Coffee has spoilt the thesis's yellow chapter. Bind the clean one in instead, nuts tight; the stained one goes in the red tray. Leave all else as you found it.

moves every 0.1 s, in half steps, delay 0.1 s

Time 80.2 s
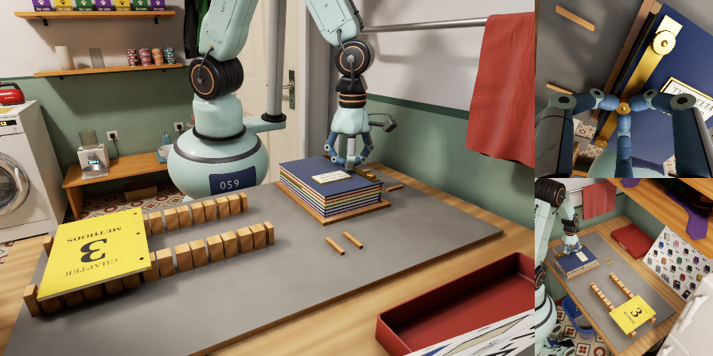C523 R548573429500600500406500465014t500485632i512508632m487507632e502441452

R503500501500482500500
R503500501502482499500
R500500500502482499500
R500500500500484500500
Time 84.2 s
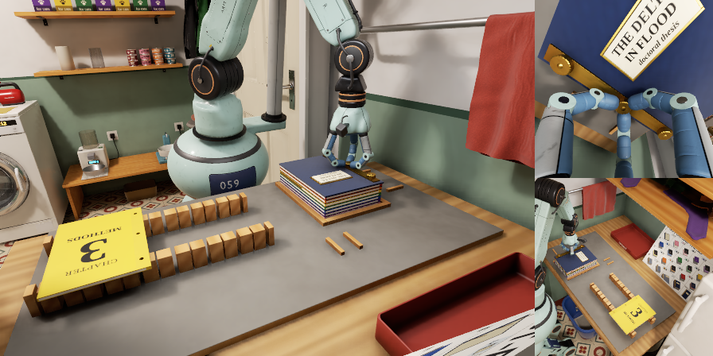C523 R549573430501600500436501577014t500484632i513507632m487507632e501440453

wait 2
Rt500513491i485489488m516489486
Rt500505498i495496497m506496496
Rt500499500i501500500m499500500
Rt500496500i503501500m497501500
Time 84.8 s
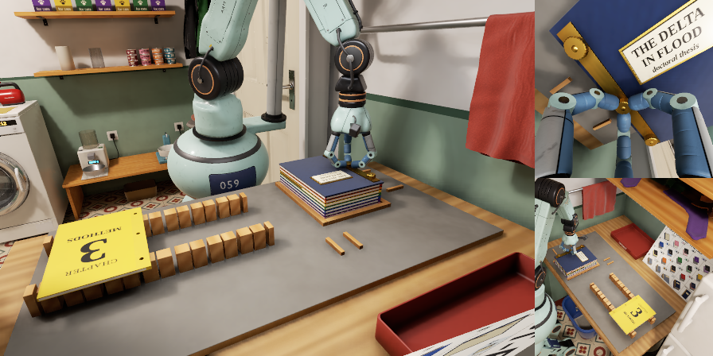C523 R548573429501600500422501563014t500484632i513507632m487507632e502440453

Rt500494500i504502500m496502500
Rt500492501i507504500m494504500
Rt500496500i505503500m494504500
Rm497502500
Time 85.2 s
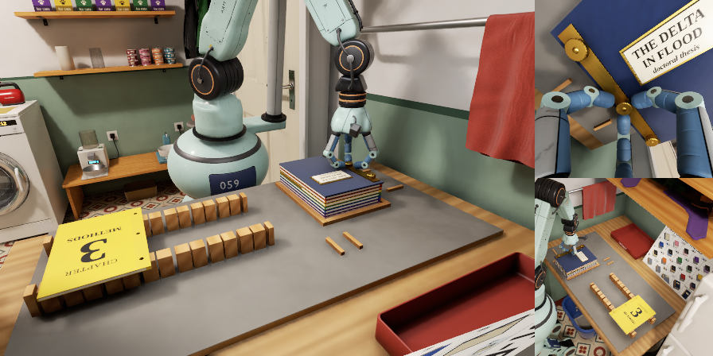C523 R549573429501600500423501563027t500477633i518510632m482510632e502440453

R501498502
R500482500
R500464500500504500500
R502462495500528500500
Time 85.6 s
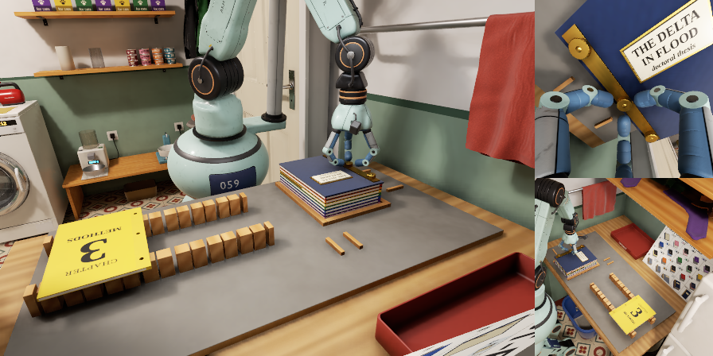C523 R549570429501600500423501564030t500477632i520511632m480512632e501440453

R506470487500556500500
R506484487500582500500
R505492490500596500500
R503496492501602502500
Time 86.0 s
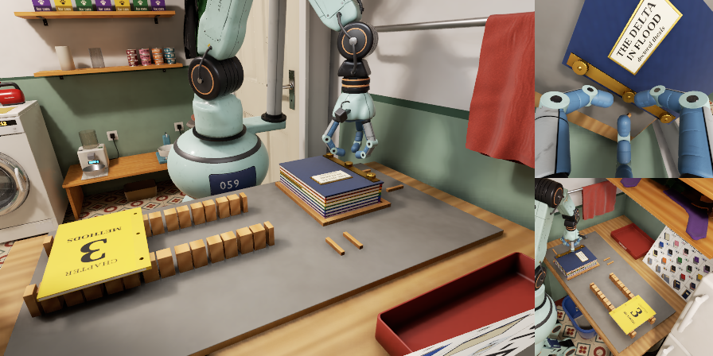C523 R550565427501600499461501592030t500477632i520511632m480512632e497438455

R503498492501606502500
R505500491500604500500
R505498491500604500500
R505498490500604500500
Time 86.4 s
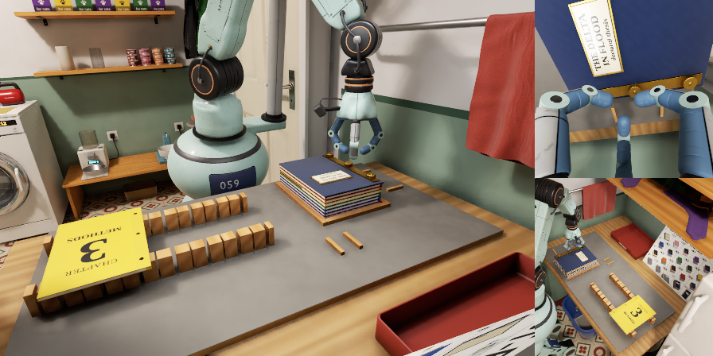C523 R550564425500600499538501592030t500477632i520511632m480512632e498438455

R505500490500604500500
R506502489500604500500
R506500489500604500500
R505500490500604500500
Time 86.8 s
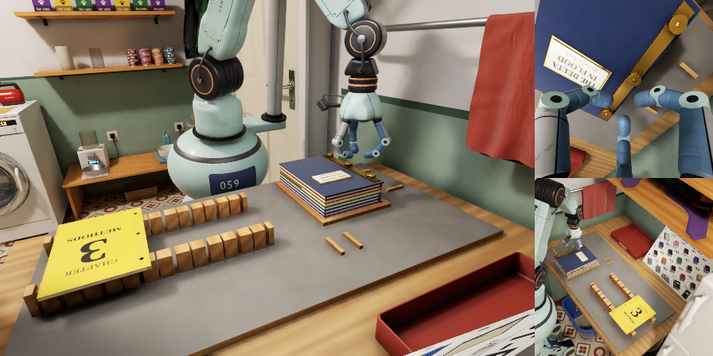C523 R552564423499600499593501538030t500477632i520511632m480512632e499439453

R505500490500606500500
R506500489500606500500
R506500489500606500500
R505500490500604500500
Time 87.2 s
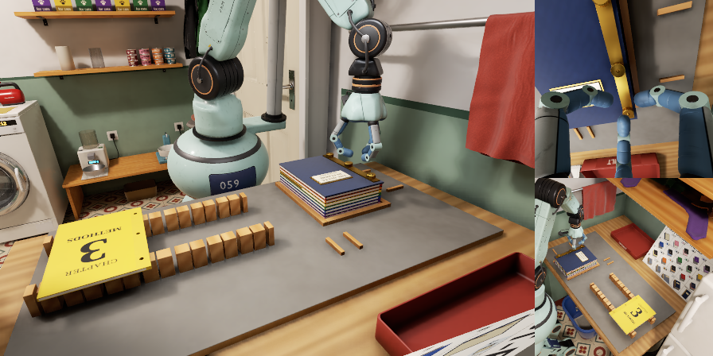C523 R553564421499600500592501461030t500477632i520511632m480512632e500440452

R506500489500604500500
R506500487500604500500
R504500488500606500500
R505500490498608501500
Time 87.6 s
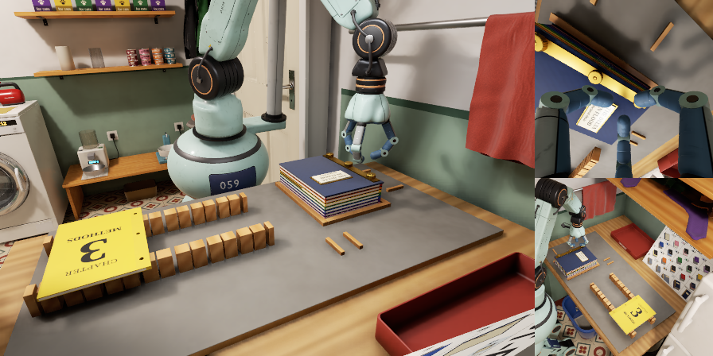C523 R554564418499600501537501407030t500477632i520511632m480512632e501441451

R506500489498606501500
R506500489500606500500
R505500490500604500500
R505500490500604500500
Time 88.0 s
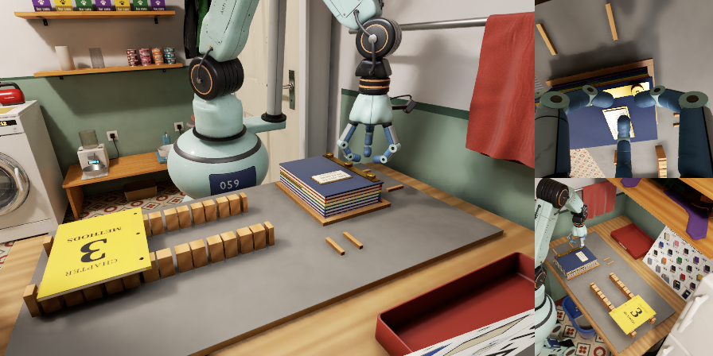C523 R555564416499600501459501409030t500477632i520511632m480512632e502442450

R506500489497606499500
R506500489497606499500
R505500490500602500500
R504500488500602500500
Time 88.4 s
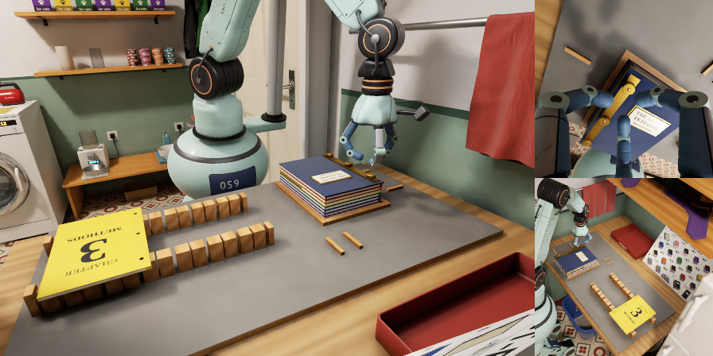C523 R556564413500600500407500464030t500477632i520511632m480512632e503443449

R505500490500594500500
R504500494500572500500
R502500495500550500500
R501500497498526501500
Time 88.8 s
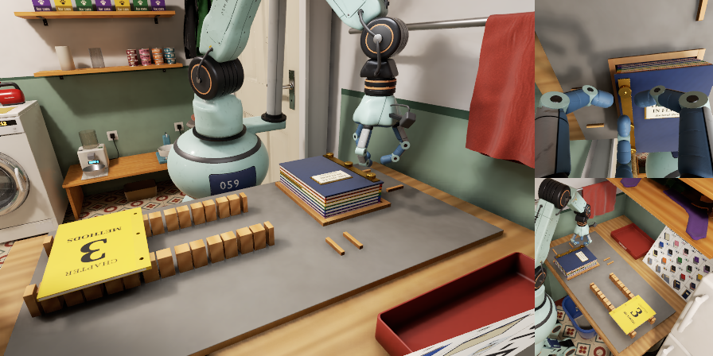C523 R557564411500600501403500526030t500477632i520511632m480512632e503443448

hold
hold
hold
R499514498
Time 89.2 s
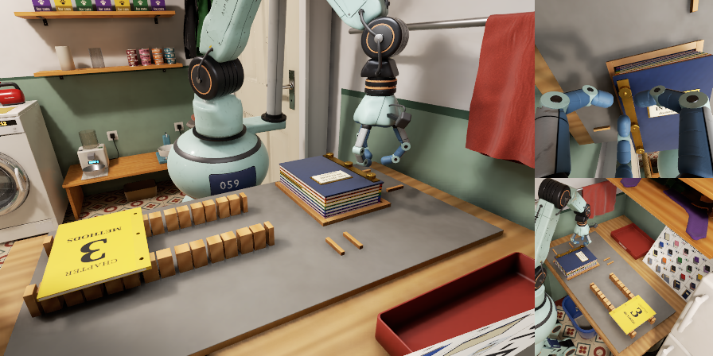C523 R557564411500600500406500533030t500477632i520511632m480512632e503443448

R497528499
R497532499
R500528500
R500524500
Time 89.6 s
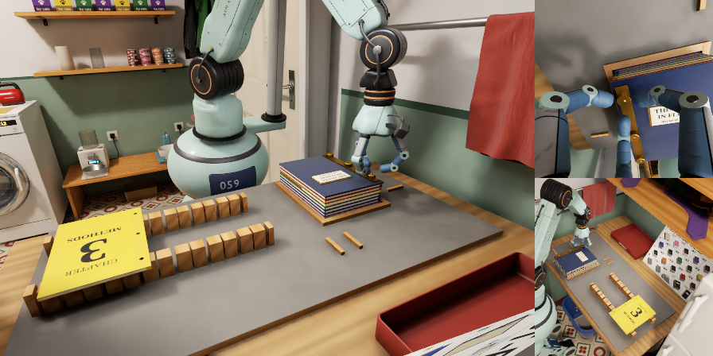C523 R557569411500600500405500533030t500477632i520511632m480512632e505445446

R500518500
R500510500
hold
hold
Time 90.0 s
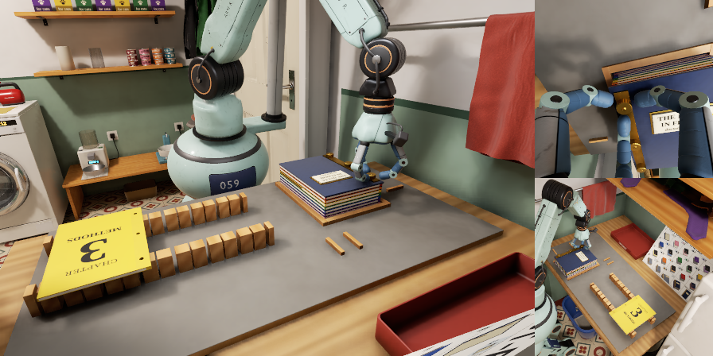C523 R557573411500600500405500532030t500477632i520511632m480512632e507447445

Rt500505500i496498500m504498500
hold
Ri496498500
Rt500503500i496498500m504498500
Rt500503500i496498500m504498500
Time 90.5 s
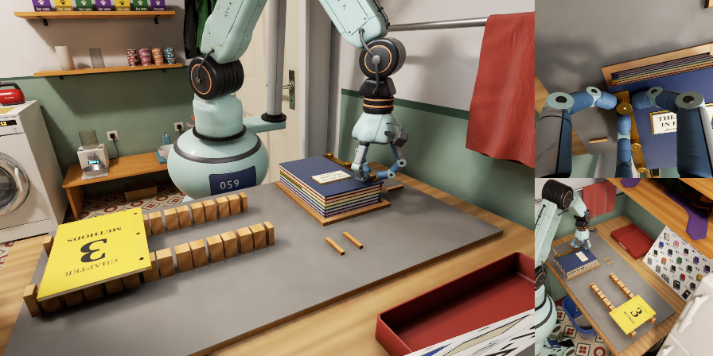C523 R557573411500600500405500532022t500481632i517509632m483510632e507447445

Ri496498500m504498500
Rt500503500i496498500m499500500
Rt500502499i496498498m504498498
Rt500508494i487493490m513492490
Rt500511491i483490485m518490486
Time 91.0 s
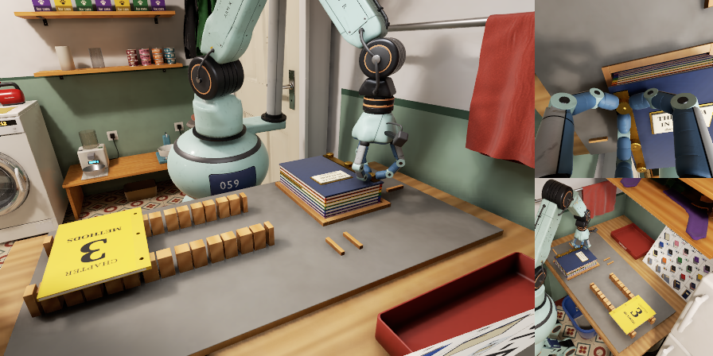C523 R557572411500600500405500533016t500484632i513508633m485509633e507447445

Ri484491487
Rt500510493
Rt500512492i482490485m518490485
Rt500513491i480489483m520489483
Rt500515489i479487480m522487480
R500500500500492500500
R500500500500450500500
R500500500500406500500
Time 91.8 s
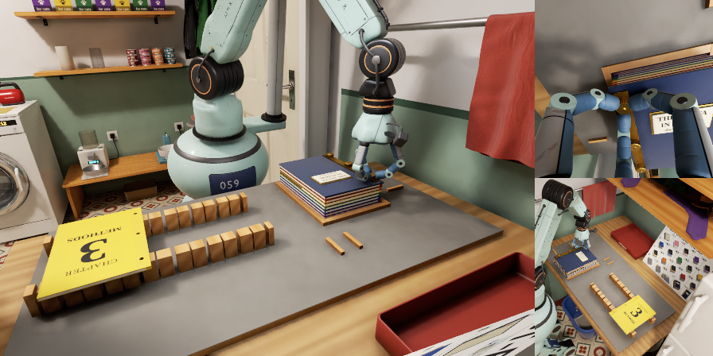C523 R557573411500600500405500531014t500485631i513508632m486508632e507447445

R500500500500386500500
R500500500500380500500m524491480
R500498500500380500500
R500498500500382500500i483480480m526496480
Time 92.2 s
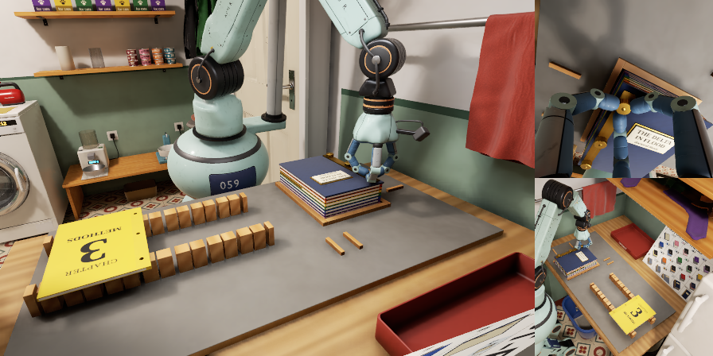C523 R557573411500600500411500454015t500485632i509512632m484502631e507447444

R500498500500380500500
R499498498502380499500
R499498498502380499500i483480480m526496481
R502500499500380500500
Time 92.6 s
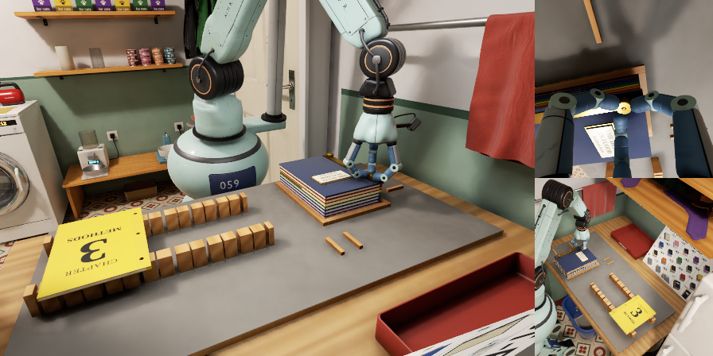C523 R557573411500600500479500402014t500485632i511511632m486504631e507447444

R502500499500380500500
R502500499500382500500
R502500499500380500500
R500500500500382500500t500516488i482480479m524495482
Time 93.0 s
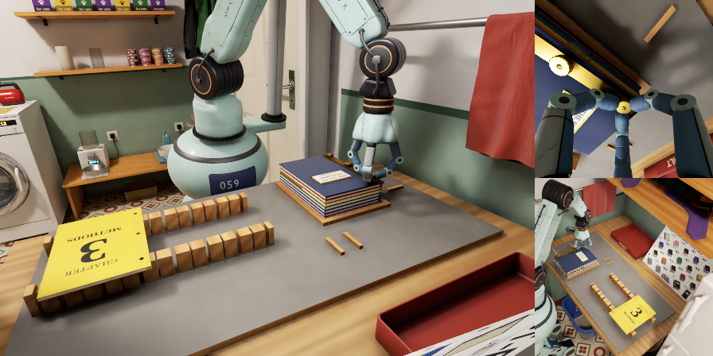C523 R557573411500600500564500423014t500485632i512510632m487505631e507447444

R500500500500380500500
R500498500500380500500
R500498500500382500500
R500500500500380500500
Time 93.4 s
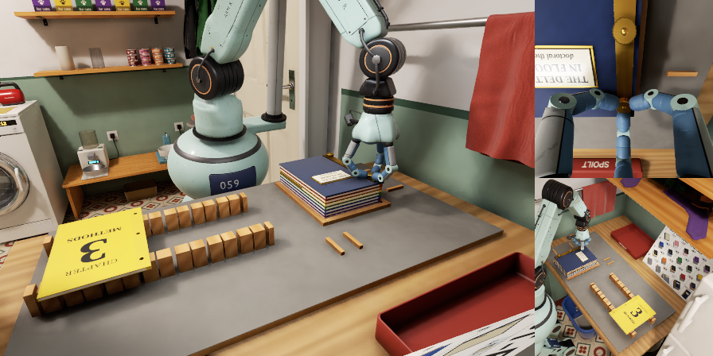C523 R557572411500600500600500501014t500485632i513509632m488507631e507447445

R500500500498382501500
R498498501498382501500
R498498501500382500500
R499500498500382500500
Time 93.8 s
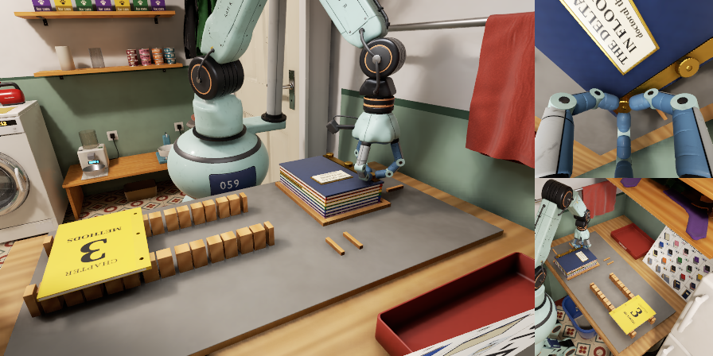C523 R557572411500600500561500579014t500485632i513509632m488507631e507447445

R499500498500384500500
R499498498500384500500t500516487i481480478m523494482
R499498498500380500500
R499498498499388498500
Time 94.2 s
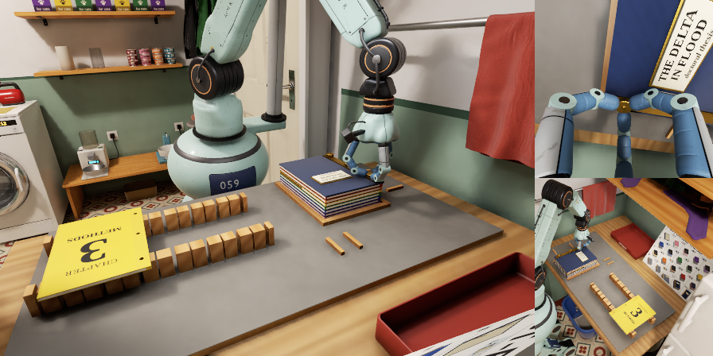C523 R557572411500600500478500598014t500485632i513509632m488507631e507447445

R499498498499430498500
Rm522492483
hold
hold
